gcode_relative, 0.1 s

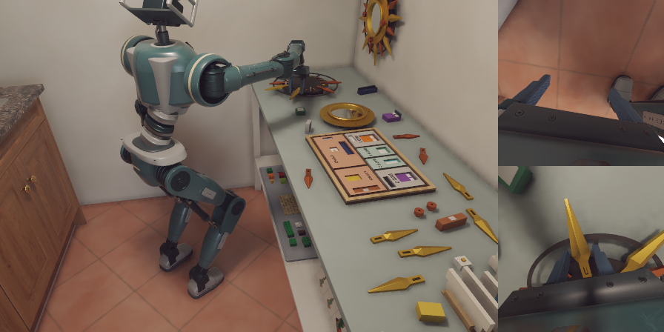R 625 -150 847, 1 -2 -100, -31 95 -2, 43. L 96 375 295, -1 1 -100, 0 -100 -1, 110. Base. Camera -714 -1167 1532, 58 59 -56, 70 -72 -4

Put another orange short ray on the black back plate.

T1 G91 G1 X0.1 Y-0.1 Z7.0
